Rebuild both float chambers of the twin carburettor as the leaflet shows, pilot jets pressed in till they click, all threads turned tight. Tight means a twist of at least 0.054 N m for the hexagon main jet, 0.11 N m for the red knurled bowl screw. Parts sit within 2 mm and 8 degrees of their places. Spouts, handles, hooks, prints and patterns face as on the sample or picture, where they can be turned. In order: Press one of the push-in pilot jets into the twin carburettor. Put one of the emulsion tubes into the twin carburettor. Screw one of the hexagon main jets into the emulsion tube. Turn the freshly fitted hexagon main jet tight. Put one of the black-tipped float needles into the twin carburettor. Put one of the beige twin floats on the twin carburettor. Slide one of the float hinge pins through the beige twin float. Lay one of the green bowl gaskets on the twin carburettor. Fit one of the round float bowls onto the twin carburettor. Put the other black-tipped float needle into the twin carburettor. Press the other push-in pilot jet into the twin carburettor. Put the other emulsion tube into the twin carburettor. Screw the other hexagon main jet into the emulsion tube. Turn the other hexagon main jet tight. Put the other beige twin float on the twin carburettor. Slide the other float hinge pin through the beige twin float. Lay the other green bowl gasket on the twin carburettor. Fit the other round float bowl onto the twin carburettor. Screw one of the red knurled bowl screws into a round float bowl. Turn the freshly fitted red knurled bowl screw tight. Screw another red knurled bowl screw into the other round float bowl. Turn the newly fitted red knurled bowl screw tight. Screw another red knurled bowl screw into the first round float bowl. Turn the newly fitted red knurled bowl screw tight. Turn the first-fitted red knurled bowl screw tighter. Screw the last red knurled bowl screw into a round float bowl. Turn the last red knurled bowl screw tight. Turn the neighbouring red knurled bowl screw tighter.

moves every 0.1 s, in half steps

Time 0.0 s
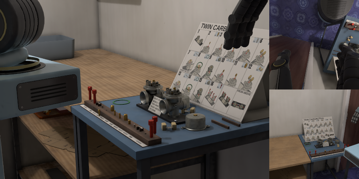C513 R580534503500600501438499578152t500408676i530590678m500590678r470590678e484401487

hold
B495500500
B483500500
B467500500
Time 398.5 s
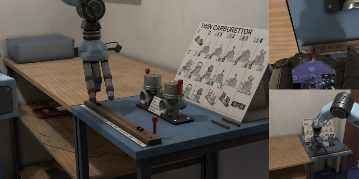C513 R469588622499600500530500405007t500482658i530609669m500513660r470609669e386450579

R500496500i500496502m500491495r500496502
R500492500i500495503r500495503
R500480500i500494503r500494503
R501468498
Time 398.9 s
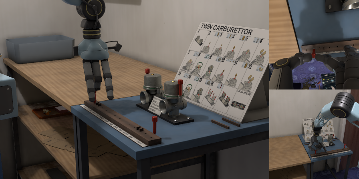C513 R469587622499600500530500405007t500482658i530602674m500513660r470602674e385449578

R501466498
R501480498t500507496i500497501r500497501
hold
Ri500497501r500497501
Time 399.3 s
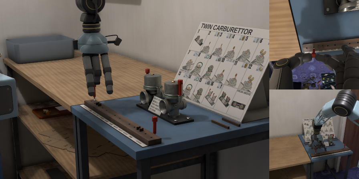C513 R469582622499600500530500405007t500482658i530596676m500513660r470596676e385446576

hold
R502498501
R504486499500492500500
R508470496500480500500e506482489
R519454493502450501500e522464478
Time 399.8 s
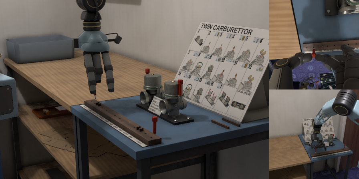C513 R470580622499600500536500407007t500482658i530595676m500513660r470595676e385445575

R530446491500422500500
R537448489500406500500
R537454489500404500500
R535462488500404500500e556456470
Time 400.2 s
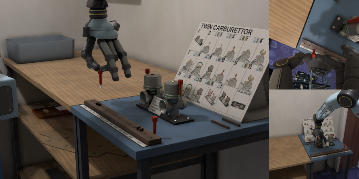C513 R476570620499600500582501442007t500482658i530595676m500513660r470595676e395435569

R537466489500402500500e555462472
R537470489500400500500e556464470
R539470490500400500500e559466467
R539472490500400500500e557468466
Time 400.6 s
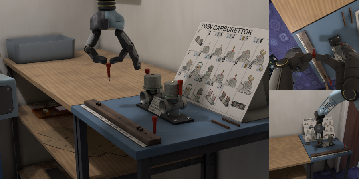C513 R483564618499600500600501508007t500482658i530595676m500513660r470595676e406427562

R538474487500400500500e557472468
R538476487500400500500e554474469
R539478490500402500500e554478469
R537480489500402500500e554480469
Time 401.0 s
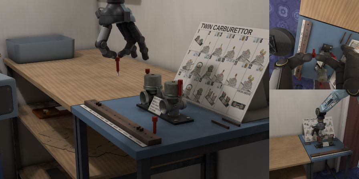C513 R491559616499600500571501570007t500482658i530595676m500513660r470595676e418422556

R537482489500404500500e552482470
R535482488500404500500e550484470
R537484491500404500500e547488471
R537484491500404500500e547490471
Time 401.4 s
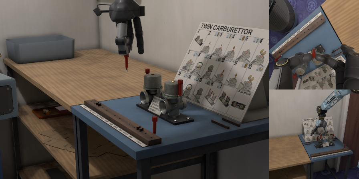C513 R498555614499600500512501599007t500482658i530595676m500513660r470595676e428419550

R535486488500404500500e547490473
R535488488500404500500e545492472
R537490489500404500500e545494472
R537492489501404498500e545496472
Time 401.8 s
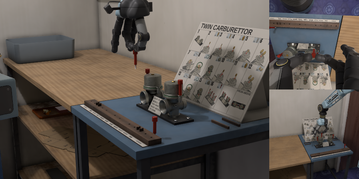C513 R505553612499600499448500585007t500482658i530595676m500513660r470595676e437417545

R535494488501404498500e545496472
R535496490500404500500e546500475
R535498490500404500500e548502476
R537504491500402500500e547504477
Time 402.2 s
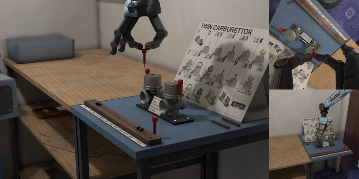C513 R512552610500600500406500534007t500482658i530595676m500513660r470595676e446417539

R535508488500402500500e549508478
R535516488500404500500e550512481
R535530490500408500500e554516484
R532542491502414501500e555522486
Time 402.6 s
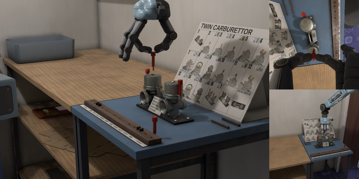C513 R519555608500600500405500468007t500482658i530595676m500513660r470595676e456419536

R521544494502440501500e550522489
R511536497501472498500e540516488
R503518499501492498500e523508493
hold
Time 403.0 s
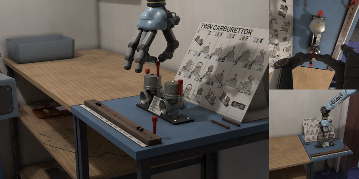C513 R522562607500600501418500443007t500482658i530595676m500513660r470595676e465423534

R500500500
hold
hold
R500508500
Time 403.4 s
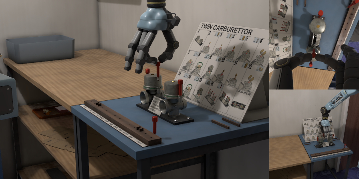C513 R522562607500600501418500443007t500482658i530595676m500513660r470595676e465423533

R499516502
R499524502
R499522502498498499500
R500520500
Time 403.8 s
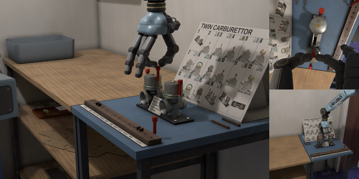C513 R522566608500600501418500443007t500482658i530595676m500513660r470595676e466425535

R500516500
hold
hold
hold
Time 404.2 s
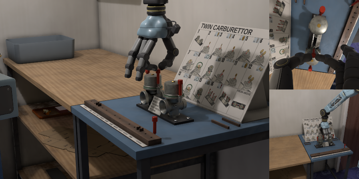C513 R522568608500600500418500443007t500482658i530595676m500513660r470595676e466426536

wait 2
R502500501
hold
R503502499
R501504498
